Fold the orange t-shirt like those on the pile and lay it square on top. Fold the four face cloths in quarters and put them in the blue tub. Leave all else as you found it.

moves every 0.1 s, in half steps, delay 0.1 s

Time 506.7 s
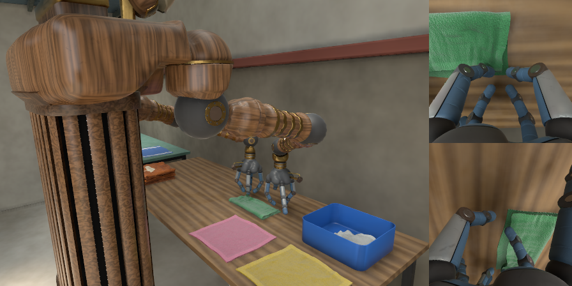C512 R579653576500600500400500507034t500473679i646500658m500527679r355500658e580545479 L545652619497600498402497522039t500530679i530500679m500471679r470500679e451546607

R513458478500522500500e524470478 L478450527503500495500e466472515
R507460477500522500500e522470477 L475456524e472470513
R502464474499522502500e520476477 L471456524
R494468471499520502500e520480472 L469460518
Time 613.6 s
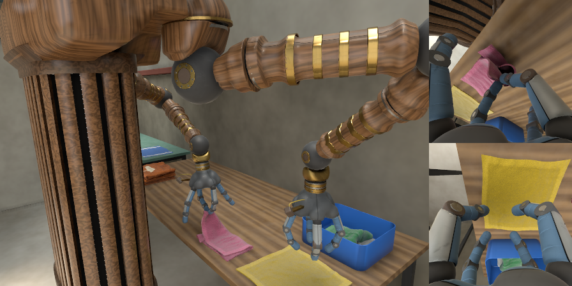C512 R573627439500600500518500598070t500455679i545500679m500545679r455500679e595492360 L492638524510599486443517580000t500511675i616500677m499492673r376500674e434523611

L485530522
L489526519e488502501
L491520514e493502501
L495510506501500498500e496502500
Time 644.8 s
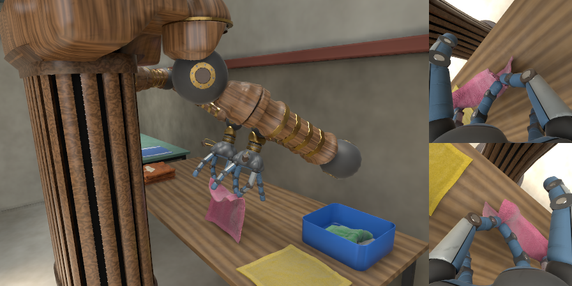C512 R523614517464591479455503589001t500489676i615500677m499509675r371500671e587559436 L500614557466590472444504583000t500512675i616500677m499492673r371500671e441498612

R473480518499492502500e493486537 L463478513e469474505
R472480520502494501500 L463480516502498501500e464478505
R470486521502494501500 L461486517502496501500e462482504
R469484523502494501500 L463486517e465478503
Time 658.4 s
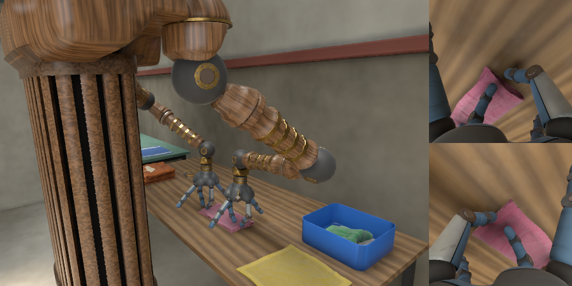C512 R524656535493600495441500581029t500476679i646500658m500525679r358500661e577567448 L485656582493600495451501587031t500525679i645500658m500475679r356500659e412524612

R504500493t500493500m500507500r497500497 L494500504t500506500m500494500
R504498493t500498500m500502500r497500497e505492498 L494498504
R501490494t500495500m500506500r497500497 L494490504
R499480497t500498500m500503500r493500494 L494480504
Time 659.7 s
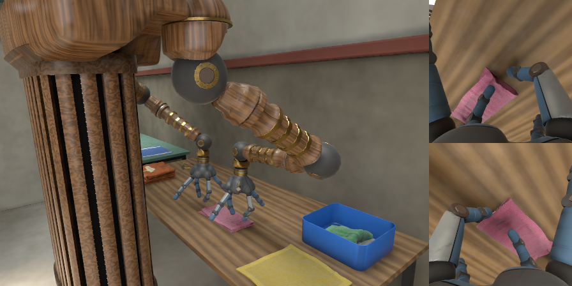C512 R524647534493600495441500581056t500462679i646500658m500538679r354500658e579564448 L482648586493600495451501587044t500532679i646500657m500468679r356500659e406517613

R501510503505500498500 L486492511501500498500
R503514504505502498500 L479490516
R504518506507502499500 L475488519501498498500e476480499
R502522505510502498500 L473486523503498499500
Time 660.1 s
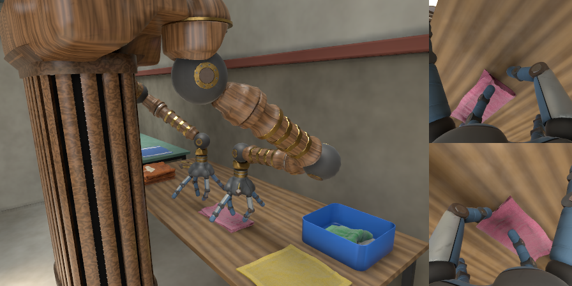C512 R525649535494600497441499581056t500462679i646500658m500538679r354500658e579564447 L479646588493600495451501587044t500532679i646500657m500468679r356500659e403515613

R503524504510502498500 L470486525504498497500
R502526501508500497500 L466484528
R500526500508500497500e498506490 L466482528501500498500
R498524499 L466482528502500496500
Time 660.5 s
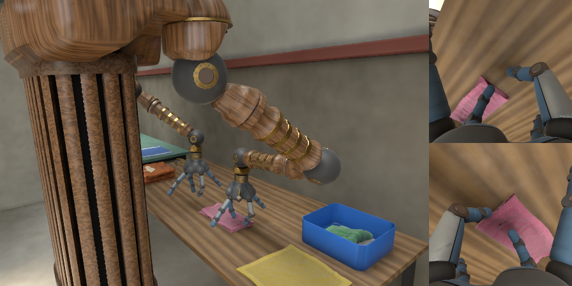C512 R526654537495600503442495581056t500462679i646500658m500538679r354500658e578567444 L473643594495600497449500586044t500532679i646500657m500468679r356500659e395510612

R501522498 L465482532
R500520496 L465482530504498497500
R499516497t500502500m500498500 L465482530
R500510500t500504499i499500501m500494498r501500500 L466484528501498498500e469474491
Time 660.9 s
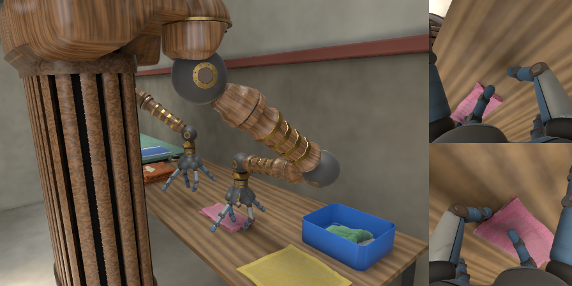C512 R525659537496600506442493581056t500462679i646500658m500538679r354500658e577569443 L466639601497600498449500586044t500532679i646500657m500468679r356500659e386504610

R497508501502500501500t500509497i493500506m500487495r504500504 L470486525501498498500e473476491
R496508503t500514494m500479491r507500506 L473486523e473480491
R496506503t500518491i492500506m500474487r508500506 L474486521503500499500e478484491
R496504503502500501500t500514494i492500506r508500506 L479488516e481486493
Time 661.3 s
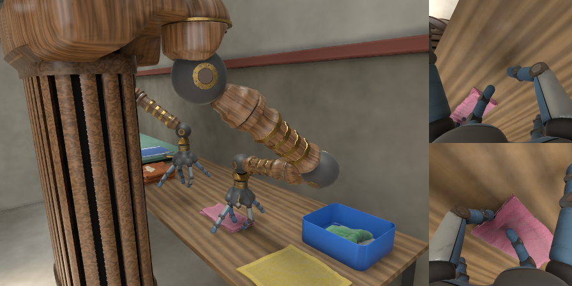C512 R525660537496600506442493581037t500471676i641500662m500527675r357500660e577569444 L459635607499600499448500585044t500532679i646500657m500468679r356500659e379499608

R495502502504500502500i492500506m500488495r508500506 L483492512501498498500e483486494
Rt500504500i492500505r508500505 L490496506
R497500501t500503500i492500505m500496500r508500505
R498500504502500501500t500505499i492500505m500495499r508500505
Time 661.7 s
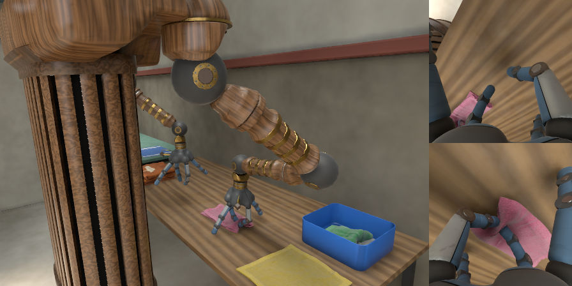C512 R524660538495600507442491581005t500484670i632500668m500509667r367500668e577570443 L455634611500600500447500585044t500532679i646500657m500468679r356500659e376496607

R496502503t500508499i492500505m500492499r508500505
R497502501504500502500t500506501i491500505m500495502r509500505
R497502501t500504502m500499504
Rt500504501i495500502m500499504r505500502
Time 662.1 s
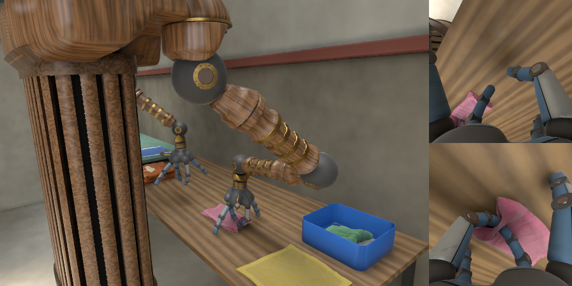C512 R524660539494599509442489581003t500486674i622500674m500508669r377500674e576570443 L455634611500600500447500585044t500532679i646500657m500468679r356500659e376496607

Rt500504501i496500501m500500504r504500502
Rt500503501i499500500m500501504r502500501
Rt500502501i504500498m500502503r496500498
Ri510500495r491500495
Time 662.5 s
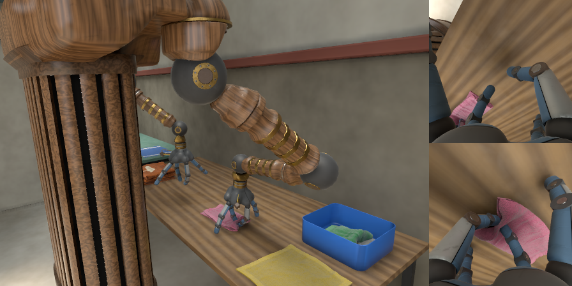C512 R524659540494599509442489581004t500487677i616500676m500510675r383500677e576570443 L455634611500600500447500585044t500532679i646500657m500468679r356500659e376496607

Rt500499501i512500494m500502502r488500493
Ri511500494r489500494
R498510499502500501500t500497501i511500493m500504502r489500493
R497510501504500502500t500495502i513500491m499505502r487500491
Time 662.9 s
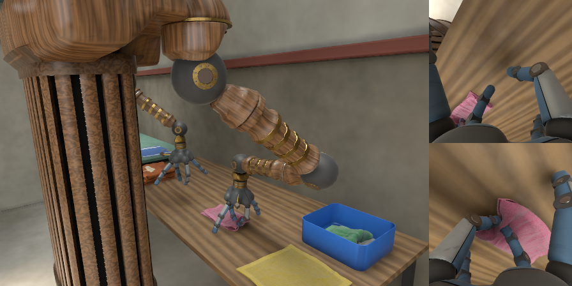C512 R524659540494599509442489581004t500488677i628500671m501511677r372500671e576570443 L455634611500600500447500585044t500532679i646500657m500468679r356500659e376496607

R496510503504500502500t500493502i515500489m499507502r486500489
R496510503503500504500t500496502i511500491m499505502r489500491
R496510505505500504500t500496502m500505502 L501500498
R495510502507500504500t500499502m500501502
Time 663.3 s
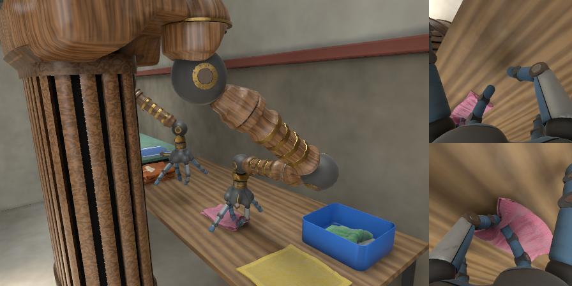C512 R523659540492599511442487581009t500486677i644500660m500515677r357500660e576571442 L455633611500600500447500585044t500532679i646500657m500468679r356500659e376496607

R495510502507500504500t500500501i501500500m500497498
R495510502506500505500t500507496i494500505m500486492r504500504
R495510502506500505500t500514491i493500506m500476484r507500506
R496510500505500504500t500514491i490500508m500476484r508500506
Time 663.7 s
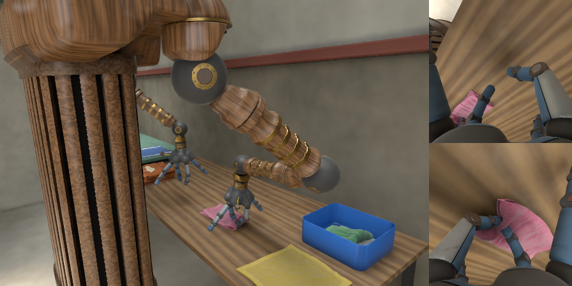C512 R523660541490598515443482580004t500489676i646500658m500513676r355500658e576572440 L455633611500600500447500585044t500532679i646500657m500468679r356500659e376496607

Ri493500505r508500506
R498508499502500501500i496500503r508500506
Ri498500501r508500505
Rr508500505
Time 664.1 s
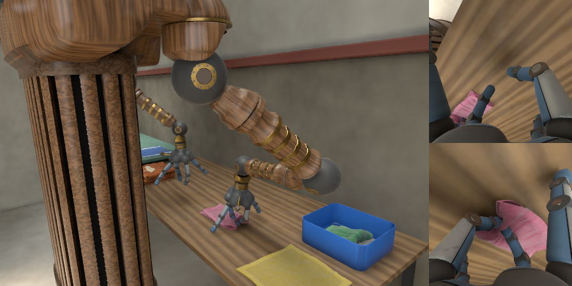C512 R522660542488598517443479580001t500490675i629500671m500511675r365500666e576573438 L455633611500600500447500585044t500532679i646500657m500468679r356500659e376496607

Ri501500499r508500505
Rr508500505
R498500499r509500505
R498490499i504500497r509500504
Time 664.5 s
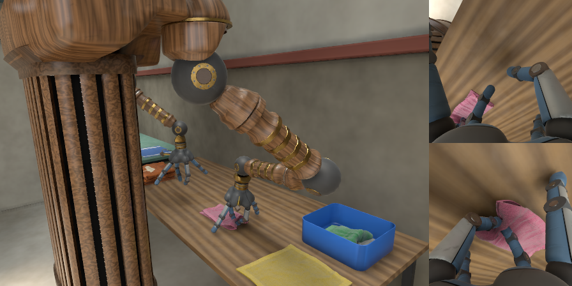C512 R522660542488598517443479580001t500490675i625500674m500511675r374500672e576573438 L455633611500600500447500585044t500532679i646500657m500468679r356500659e376496607

R497482501r507500503
R496474500500500500500r505500502
R494470504498500499500e507482517
R492468507496500498500
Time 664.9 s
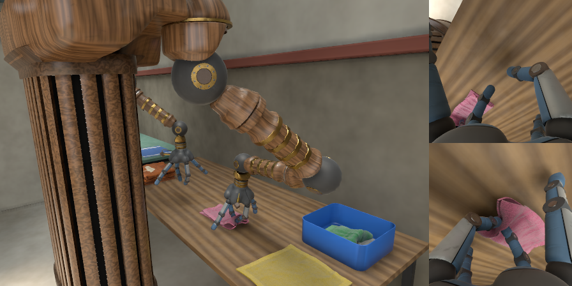C512 R522656542488598517443479580002t500490675i623500675m500511676r383500676e577572439 L455633611500600500447500585044t500532679i646500657m500468679r356500659e376496607

R490466511495500497500
R489466514495500496500
R485466517495500496500
R484468519494500495500
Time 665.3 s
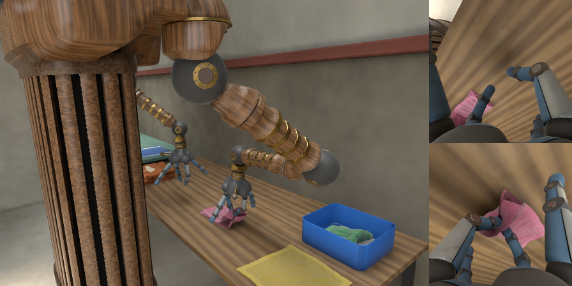C512 R520649545490599514443483580002t500490675i623500675m500511676r384500677e578568445 L455634611500600500447500585044t500532679i646500657m500468679r356500659e376496607

R489480513
hold
hold
hold
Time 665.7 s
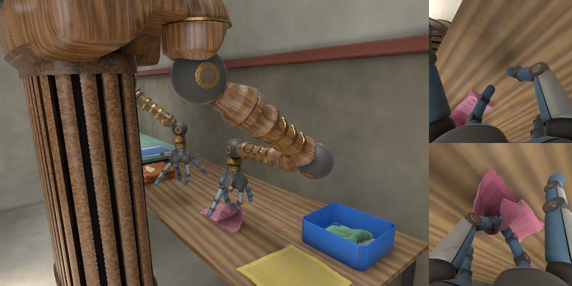C512 R518644548493599511443487581002t500490675i623500675m500511676r384500677e576565451 L455634611500600500447500585044t500532679i646500657m500468679r356500659e376496607

hold
hold
hold
R504506491498500499500
R510512485495500497500
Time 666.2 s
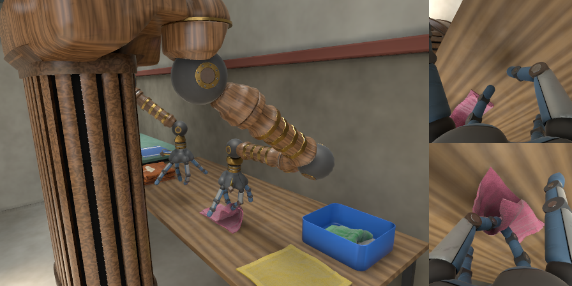C512 R518644548493599511443487581002t500490675i623500675m500511676r384500677e577565451 L455633611500600500447500585044t500532679i646500657m500468679r356500659e376496607

R513518482492500494500
R514524480490500493500
R512528479488500492500
R511530481488500492500e496494518
